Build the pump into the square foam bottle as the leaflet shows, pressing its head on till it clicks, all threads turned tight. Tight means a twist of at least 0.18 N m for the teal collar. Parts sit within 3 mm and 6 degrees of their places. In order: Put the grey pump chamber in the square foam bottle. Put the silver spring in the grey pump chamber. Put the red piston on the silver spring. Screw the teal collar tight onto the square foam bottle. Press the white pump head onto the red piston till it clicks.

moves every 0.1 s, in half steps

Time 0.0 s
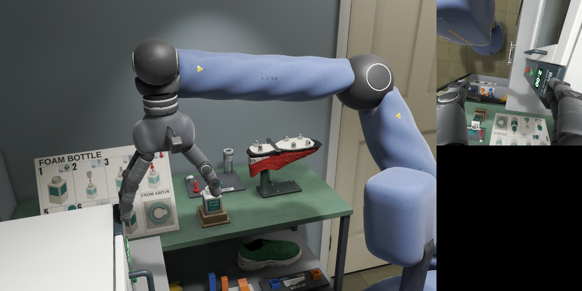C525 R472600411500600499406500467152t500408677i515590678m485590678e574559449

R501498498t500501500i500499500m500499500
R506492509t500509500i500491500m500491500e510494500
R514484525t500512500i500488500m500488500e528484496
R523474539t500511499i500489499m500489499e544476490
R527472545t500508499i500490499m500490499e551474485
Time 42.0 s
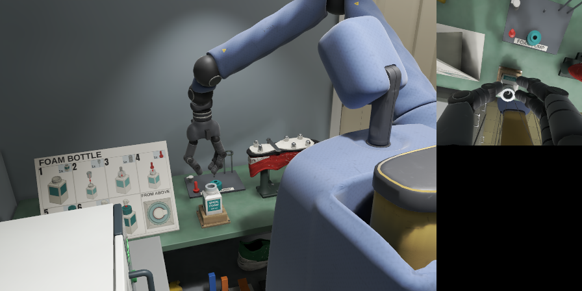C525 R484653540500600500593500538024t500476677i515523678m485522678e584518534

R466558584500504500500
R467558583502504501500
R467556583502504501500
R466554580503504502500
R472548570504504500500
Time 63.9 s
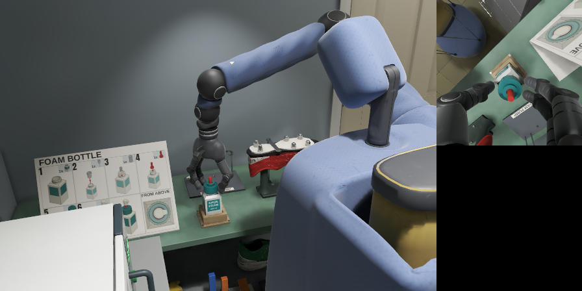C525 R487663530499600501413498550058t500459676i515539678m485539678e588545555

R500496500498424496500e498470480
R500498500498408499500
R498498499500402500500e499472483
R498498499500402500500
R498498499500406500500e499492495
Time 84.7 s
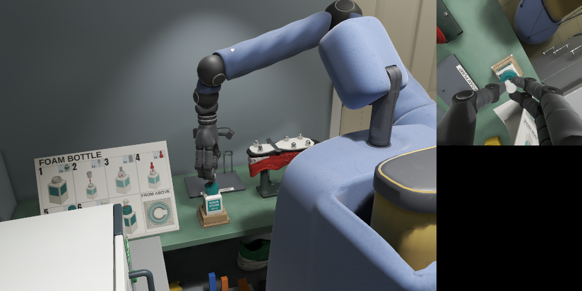C525 R487654532499600494464494407006t500484675i515515677m485510676e592539553

hold
hold
R499512497
R500502496
R500494496
R500486496
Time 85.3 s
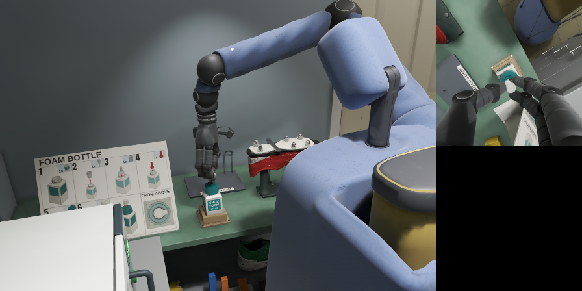C525 R487653532500600494464494407007t500484675i515515678m485511676e592539553

R500486496
hold
R499496497
hold
hold
hold
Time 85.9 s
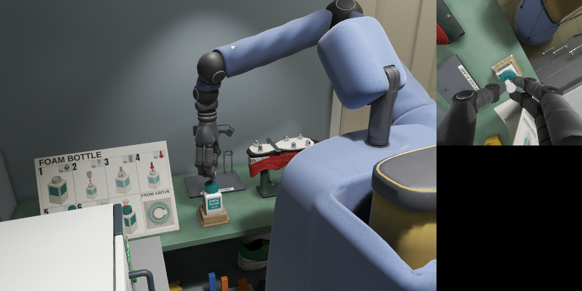C525 R487651532500600494464494407007t500484675i515515678m485511677e592538552

R499506497
R499514497
R498512496
hold
hold
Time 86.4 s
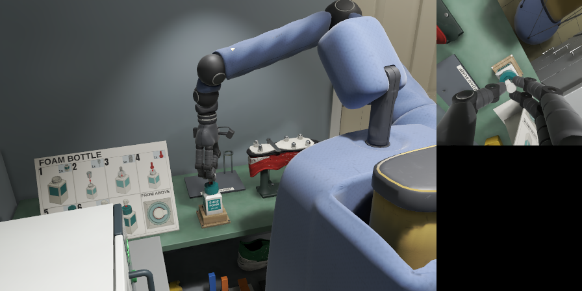C525 R487653532500600494464494407007t500484675i515515678m485511676e592539553

hold
Rt500512496i500489496m500492497
Rt500499500i500499500m500499500
Rt500499500i500501500m500501500
R499504497t500498500i500503500m500503500
Rt500498500i500504500m500505500
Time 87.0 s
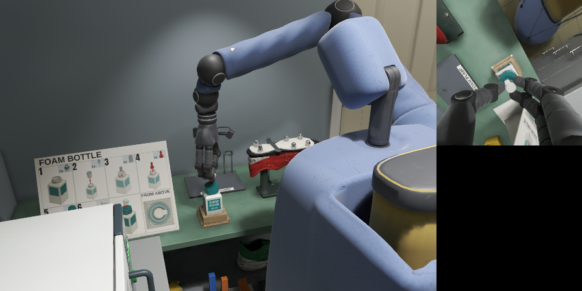C525 R487653532500600494464494407011t500481676i515517678m485512676e592539553

Rt500492500i500509500m500513501
Rt500489500i500511499m500516501
Rt500492501i500507500m500511501
Rt500498501m500505501
hold
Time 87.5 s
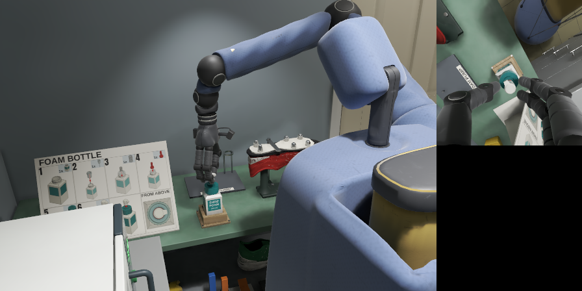C525 R487654532500600494464494407034t500471676i515528678m485527678e592539553

Rt500501500i500499500
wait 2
R499474497503500499500
R499448497e505466480
R498428496504500500500e508454472
R498422496505500499500e508450467
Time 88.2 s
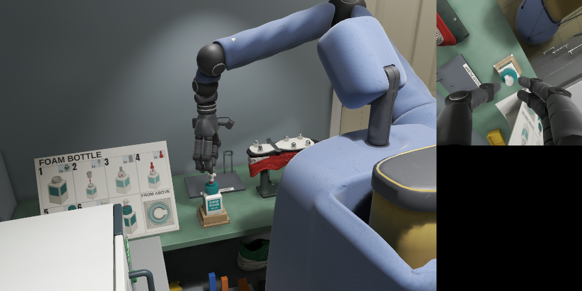C525 R487643532499600497464497407033t500472676i515527678m485528678e593533549

R500420496505500499500e508430449
R498424496e509426442
R498434496504500500500
R498450499
R500474500
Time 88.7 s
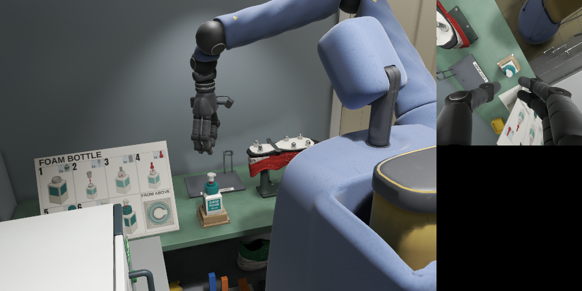C525 R487626532499600500464500407033t500472676i515527678m485528678e596518538

R498490499501500498500
hold
hold
hold
hold
hold
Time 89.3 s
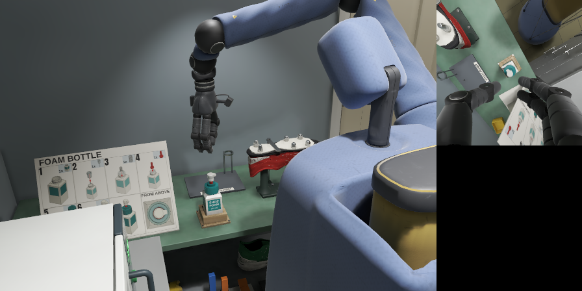C525 R487626532500600500464500407033t500472676i515527678m485528678e595517537

hold
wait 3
R499500497
hold
hold
R498498496
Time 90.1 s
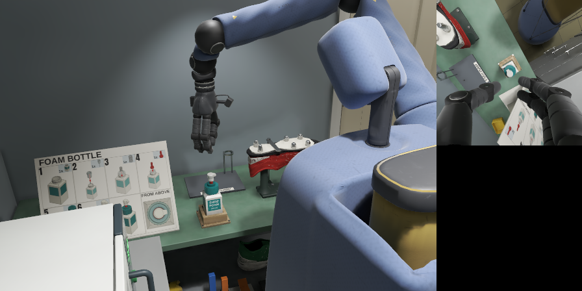C525 R487626532500600500464500407033t500472676i515527678m485528678e595518537

hold
hold
hold
hold
hold
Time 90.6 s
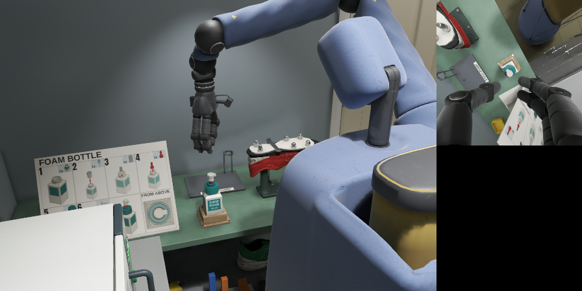C525 R487626532500600500464500407033t500472676i515527678m485528678e595518537

done
